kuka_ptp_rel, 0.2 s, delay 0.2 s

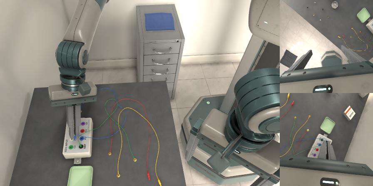R joints 93 48 -106 75 94 -52 -35, 796 -381 103, 39 17 -91, 83 -49 27, 4. L joints 101 11 -89 64 98 -97 54, 720 35 267, 0 0 -100, 0 -100 0, 128. Torso joints 689. Camera 976 16 784, -50 -38 -78, -60 80 0

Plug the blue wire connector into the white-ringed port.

R: PTP_REL {A1 -0.87, A2 -0.38, A3 0.11, A4 -2.10, A5 1.16, A6 -0.69, A7 6.94}
R: GRIP(0.3)
